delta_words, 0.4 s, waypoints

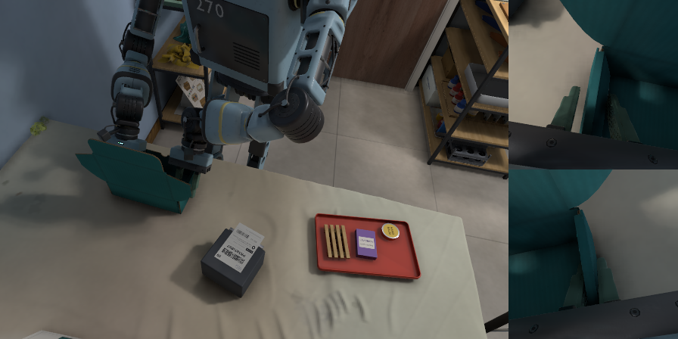R -343 838 644, -17 81 -56, -96 -1 27, 12. L -145 822 588, -17 81 -56, -96 0 29, 36. Base. Camera 863, 5 77 64, 100 -7 0

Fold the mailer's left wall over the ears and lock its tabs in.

R right 2 down 5 near 1 ccw 1 close 1 L right 7 down 5 near 3 tipaway 0 close 28 B499500500
